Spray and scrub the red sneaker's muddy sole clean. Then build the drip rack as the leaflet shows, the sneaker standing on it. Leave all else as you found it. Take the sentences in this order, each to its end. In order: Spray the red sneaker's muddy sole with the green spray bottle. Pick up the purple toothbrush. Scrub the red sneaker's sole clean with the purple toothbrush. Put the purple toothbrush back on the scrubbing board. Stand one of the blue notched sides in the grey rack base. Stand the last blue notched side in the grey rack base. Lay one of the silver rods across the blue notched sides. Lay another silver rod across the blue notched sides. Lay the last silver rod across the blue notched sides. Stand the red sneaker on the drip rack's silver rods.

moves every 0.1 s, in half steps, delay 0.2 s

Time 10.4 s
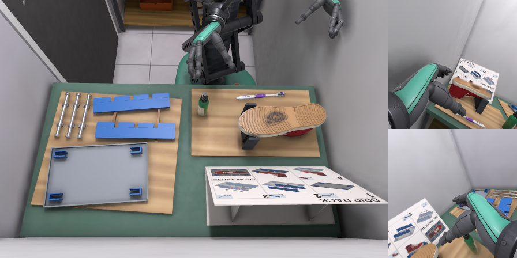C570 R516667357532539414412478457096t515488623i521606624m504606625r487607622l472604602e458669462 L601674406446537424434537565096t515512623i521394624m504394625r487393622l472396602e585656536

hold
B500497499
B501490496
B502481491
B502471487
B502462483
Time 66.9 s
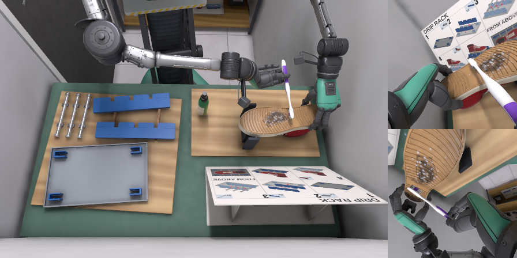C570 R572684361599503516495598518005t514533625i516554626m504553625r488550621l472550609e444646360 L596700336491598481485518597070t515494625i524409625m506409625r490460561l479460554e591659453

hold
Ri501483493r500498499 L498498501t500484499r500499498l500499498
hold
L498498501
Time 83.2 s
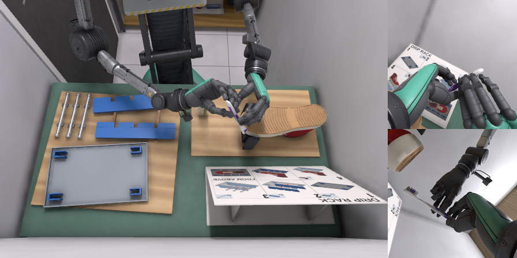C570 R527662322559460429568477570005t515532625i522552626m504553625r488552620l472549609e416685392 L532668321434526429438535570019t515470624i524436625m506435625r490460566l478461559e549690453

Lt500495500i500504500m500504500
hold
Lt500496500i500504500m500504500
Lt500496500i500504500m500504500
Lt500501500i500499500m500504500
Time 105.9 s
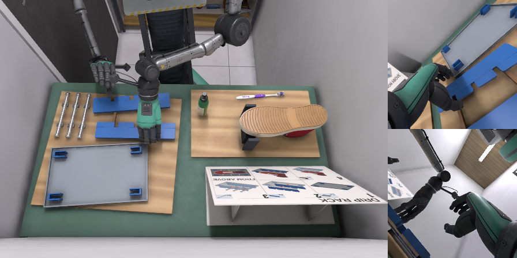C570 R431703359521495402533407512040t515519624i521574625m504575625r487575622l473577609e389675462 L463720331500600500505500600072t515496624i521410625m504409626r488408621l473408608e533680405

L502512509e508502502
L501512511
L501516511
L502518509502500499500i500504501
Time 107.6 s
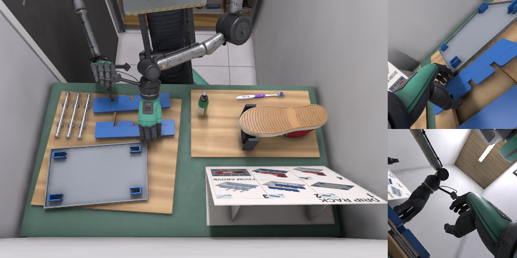C570 R431703359521495402533407512040t515519624i521574625m504575625r487575622l473577609e389675462 L462723334499600497505503600063t516490624i522406625m504417626r487419621l473418611e535681407

Lt501475496i500517500m500506498
Lt502464492i500525500m500510498
Lt502469492m500514497
Lt501468492i499517499m500520497r501506500l500503500
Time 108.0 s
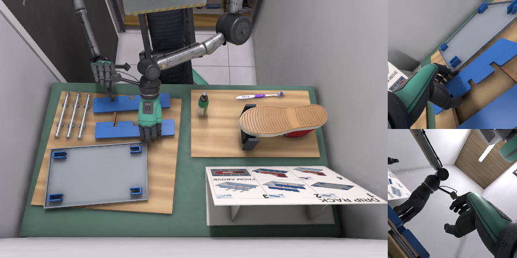C570 R431703359521495402533407512040t515519624i521574625m504575625r487575622l473577609e389675462 L462723334499600497505503600055t516483624i521412626m504414625r487419621l473417610e535682407

hold
Lt501468491
Lt501475494i500512499m500514498r500504500
L505506504t500491499i500504500m500505500r500501500l500499500
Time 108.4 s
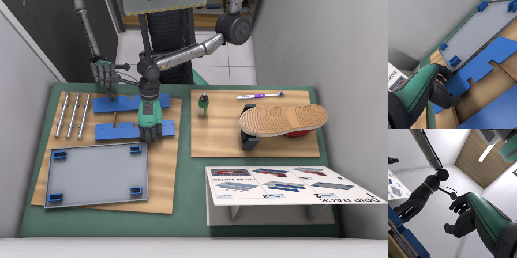C570 R431703359521495402533407512040t515519624i521574625m504575625r487575622l473577609e389675462 L462723333500600498505502600054t516484624i521414626m504416625r488420621l473419609e534681407

L505500505t500500499i500499500m500499500r500499500l500498500
L504500507t500501500i500498500m500498500r500498500l500497500
L502500509t500501500i500498500m500498500r500497500l500497500
L502502509t500502500i500498500m500498500r500496500l500497500
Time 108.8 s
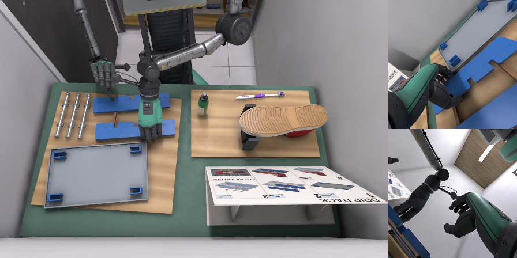C570 R431703359521495402533407512040t515519624i521574625m504575625r487575622l473577609e389675462 L463723334500600500505500600058t516486624i521412626m504414625r487419621l472417609e535681407

L500504506t500502500i500497500m500497500r500496500l500497500
L501508502r500496500
L500510500i500498501m500498500r500496500
L500508500i500500501m501500500
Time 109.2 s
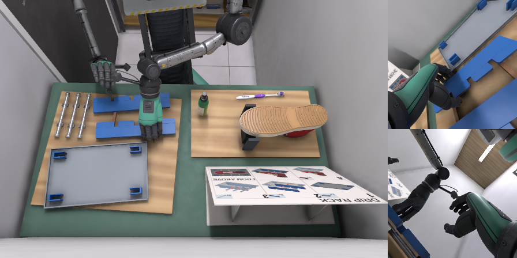C570 R431703359521495402533407512040t515519624i521574625m504575625r487575622l473577609e389675462 L463723336500600500505500600063t516487624i521408625m504411625r487415621l472413609e535682408

Lt500502500i500502500m500502500l500498500
Lt499505500i500503499m500503500
Li500503499m500503500r500500501
Lt499497500i500499500m500502500r500503501l500503500
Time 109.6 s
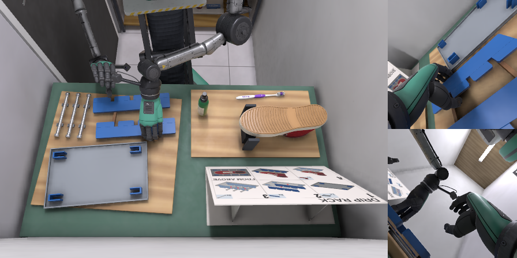C570 R431703359521495402533407512040t515519624i521574625m504575625r487575622l473577609e389675462 L463724336500600500505500600064t516490624i521410626m504412625r487413621l472411609e535682408

Li500504500m500505500r500505501l500505500
Li500505500m500505500r500505500
Lt500496500i500504500m500505500r500505500l500504500
Lt500501500i501500500m500499500r500505500l500505500
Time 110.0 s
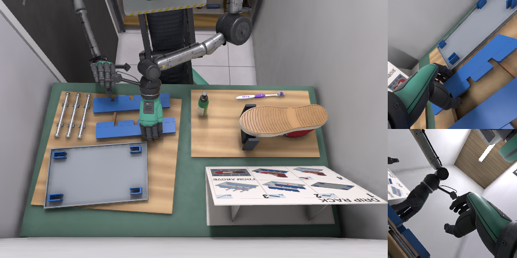C570 R431703359521495402533407512040t515519624i521574625m504575625r487575622l473577609e389675462 L463724336500600500505500600058t515488624i521413625m504416626r487417622l472416609e535682408

Lt500487499i500506500m500503499r500502500l500501500
Lt501473495i500513499m500507498r500503499
Lt503463491i499519498m500511498r500505499
Lt502465491
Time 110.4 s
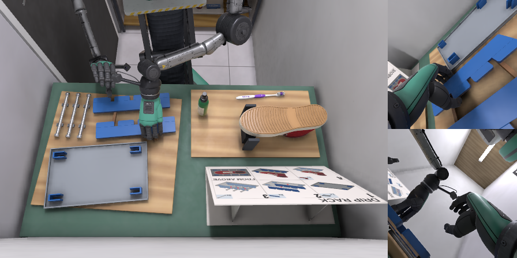C570 R431703359521495402533407512040t515519624i521574625m504575625r487575622l473577609e389675462 L463724336500600500505500600056t515486624i521414625m504416625r487419622l472418609e535682408

Lt502465491i500521498m501512498l500502500
Lr501506499
Lt502465490
hold
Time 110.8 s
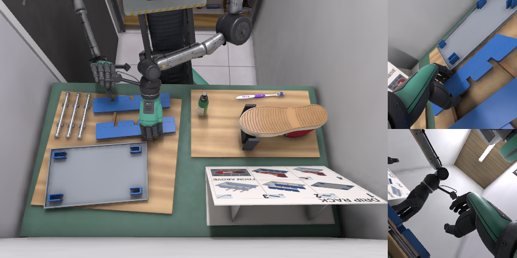C570 R431703359521495402533407512040t515519624i521574625m504575625r487575622l473577609e389675462 L463724336500600500505500600054t516485624i521415625m504417625r487419621l472419609e535682408

hold
L500492500
L500482500
L500466500
R502500499 L498452499
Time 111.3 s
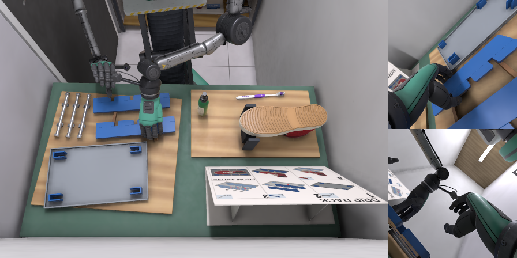C570 R431703359521495402533407512040t515519624i521574625m504575625r487575622l473577609e389675462 L463723336500600500505500600054t516485624i521415625m504417625r488419621l472420609e535682408

R508498488504502501500 L490436497503498505500
R515494475512504503500 L481430495508498508500
R523486463519506505500 L472430495515496514500e476482473
R529478454527508507500 L469438494518496519500e482476468
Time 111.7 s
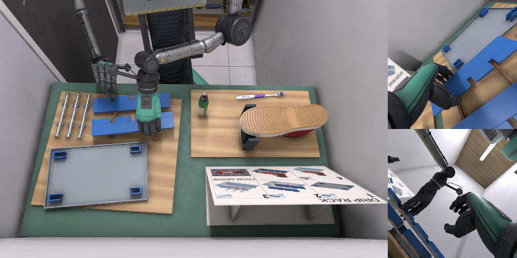C570 R433703356520498402534407509040t515519624i521574625m504575625r487575622l473577609e389675462 L461711335497600503504498600054t516485624i521415625m504417625r488419621l472420609e533680405

R529472454529508508500 L474452495519496522500e494474469
R525468463527508507500 L482468497517494521500e505478474
R517472476521506506500 L489482501514496516500e509484482
R510478486514504502500 L497490503509498511500e511490491
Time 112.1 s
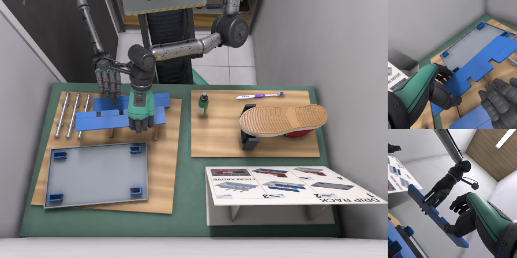C570 R438698347514518403539409489040t515519624i521574625m504575625r487575622l473577609e391674465 L455700335483597515502485599054t516485624i521415625m504417625r488419621l472420609e531675399

R504488495508502500500 Le507496496
R502494501502500501500
hold
R500498500 Lt500465490m500512498r500505500
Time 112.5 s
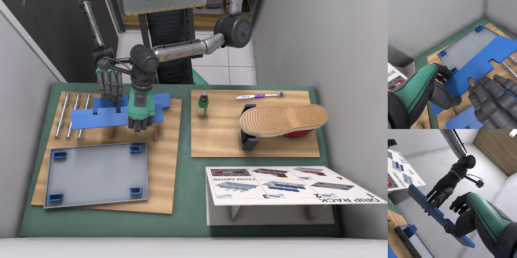C570 R439696345512525404540410481040t515519624i521574625m504575625r487575622l473577609e392673467 L454699335478596519502481598054t516485624i521415625m504417625r488419621l472420609e532674397

hold
L500500500
hold
R499500502
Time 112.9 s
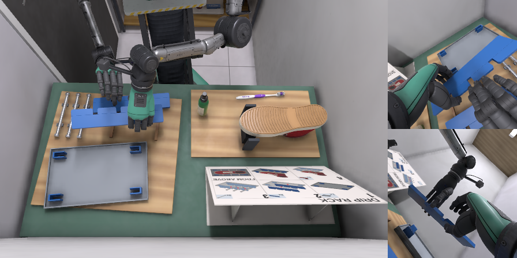C570 R439696345512525404540410482040t515519624i521574625m504575625r487575622l473577609e392673467 L454699335478596519502481598054t515485624i521415625m504417625r487419622l472420609e532674397

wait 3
R500502494t500505500i500495500m500496500r500495500l500495500
R502506486501502498500
R503510474t500505500m500496500r500495500l500495500
R503512466501502498500t500504500i500495500m500496500r500495500l500495500
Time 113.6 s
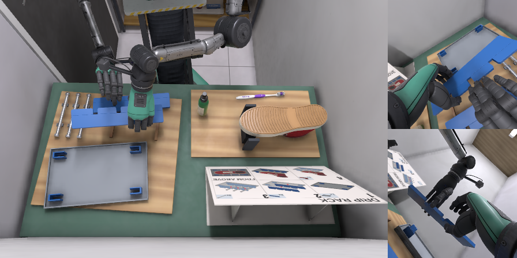C570 R439696345512525404540410482036t515521624i521572625m504573625r487573622l473574609e393674466 L454699335478596519502481598054t515485624i521415625m504417625r487419622l472420609e532674397

R504510462t500504500m500496500r500495500l500495500
R506510464501502498500i500496500m500496500r500495500l500495500
R503508472t500504500i500495500m500496500r500495500l500495500
R503504482t500504500m500496500r500495500l500495500
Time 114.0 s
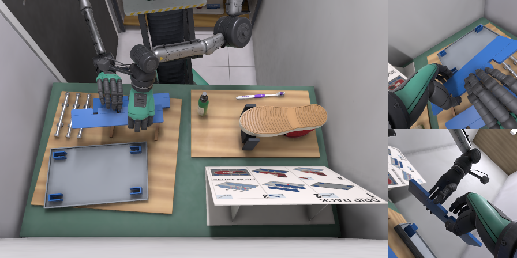C570 R440698338511525404539410481025t515527624i521567625m504568625r487566622l472568609e395679460 L454699335478596519502481598054t515485624i521415625m504417625r487419622l472420609e532674397

Rt500504500i500495500m500496500r500495500l500495500
R501500498t500504500i500495500m500496500r500495500l500495500
Rt500504500i500495500m500496500r500495500l500495500
Rt500504500i500495500m500496500r500495500l500495500
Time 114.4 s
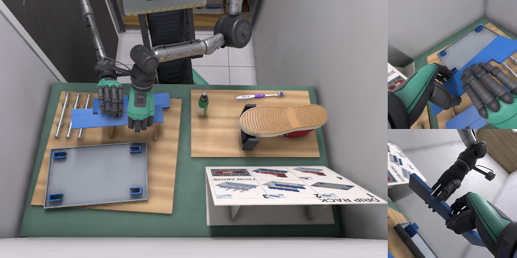C570 R440699334511525404538409481016t515531624i521561625m504563625r487560622l472562609e396681458 L454699335478596519502481598054t515485624i521415625m504417625r487419622l472420609e532674397

Rt500504500i501500500m500496500r500495500l500495500
Rt500505500m500496500r500495500l500495500
Rt500499500i500501500m500496501r500496500 Lt501473494i500515499m500509499r500505500
Rm500496501 Lt500491499i500505500m500503500r500502500
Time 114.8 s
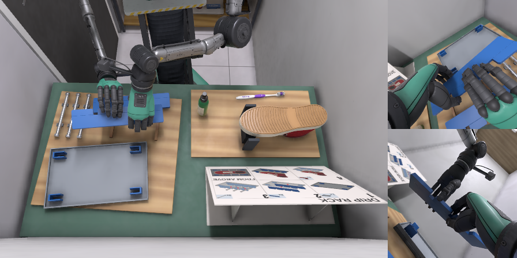C570 R440699334511525404538409481008t515535625i522560626m504558625r487554622l472555609e396681458 L454699335478596519502481598054t515485624i521415626m504417625r487419622l472420609e532674397

Rm500495500r500499500 Lt500501500i500499500m500499500r500499500l500499500
Rt500506499i500496499m500499499r500499499 Lt500501500i500499500m500499500r500498500l500498500
Rt501515496i500493498m500498498r500499499 Lt500501500i500498500m500498500r500497500l500497500
Rt502522492i499489496m500497497r500498499 Lt500502500i500498500m500498500r500497500l500497500
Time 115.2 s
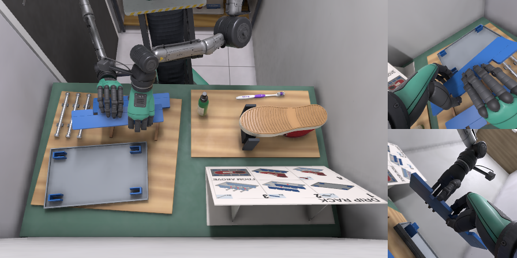C570 R440699334511525404538409481009t515533625i521560626m504554626r487552622l472553609e396681458 L454699335478596519502481598058t516487624i521413626m504416625r487418622l472419609e532674397

Rt502521492i499489496m500495497 Lt500506500i500494500m500494500r500495500l500494500
Rm500494497r501498499 Lt500512500i500491500m500491500r500491500l500491499
Rt501519493i499488495r501497499 Lt499509500i500494500m500493500r500493500
Li500498500m500498500l501495499
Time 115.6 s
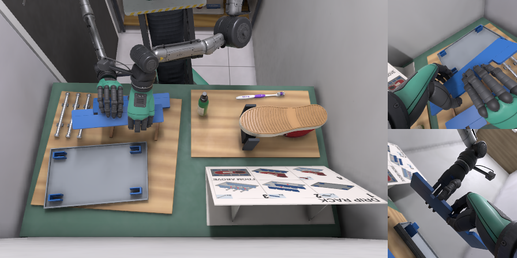C570 R440700334511525404538410481004t516537624i521558626m504555625r487551621l472553609e396681458 L454699335478596519502481598066t516491625i521409626m504412625r487414622l472413609e532674397

Rr500498499 Li500503500m500502500
Li500504500
hold
Lt500499500
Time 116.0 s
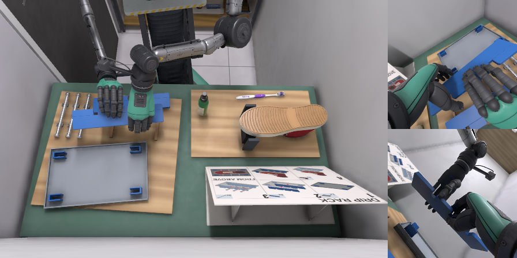C570 R440699334511525404538409481004t516537624i520558625m503554625r487551621l472553609e396681458 L454699335478596519502481598076t515498624i521407626m504408625r487408622l473408608e532674397

L500498500
L502490499
L503480497
R497498497502500501500 L508470494
R494498492506500500500 L512460495
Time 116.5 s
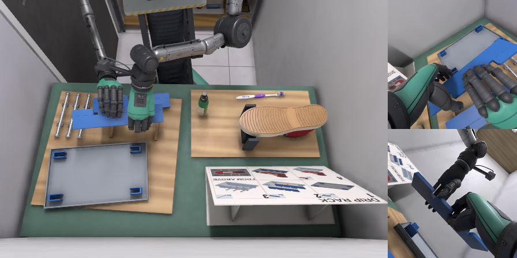C570 R440699334511525404538409481004t516537624i520558625m503554625r487551621l472553609e396681458 L454698335478596519502481598074t515498624i521408626m504409625r487408622l473408608e532674397

R488496484515502500500t500520493i500488496m501495498 L514458495498500499500
R480492474520504501500 L515462498496502501500
R473492464529504502500 L516470500494504500500
R468490456535504501500 L517478505492504500500
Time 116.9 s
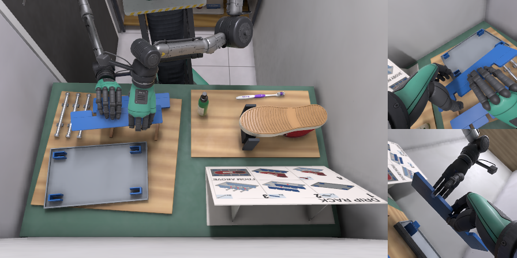C570 R438699332510532406538411474004t516537624i520558625m504555625r487551621l472553609e395681458 L457690334478596518502482598074t515498624i521408626m504409625r487408622l473408608e533672395

R467490452537506500500 L515482504492504500500
R466490451537506500500 L515484506492504500500
R465490453537506500500 L515484506492504500500
R465488453537506502500 L517486505492504500500
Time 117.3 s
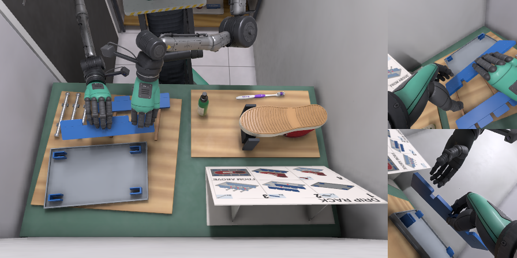C570 R431699321506557418537422449004t516537624i521558626m504555625r487551621l472553609e395683453 L460685335478597512505489599074t515498624i521408626m504409625r487408622l473408608e537672396

R466490451537506502500 L517484505492504500500
R467492452537506502500 L517484507492504500500
R469496448539506502500 L514486508492504500500
R473498445539506500500 L514490508492504498500
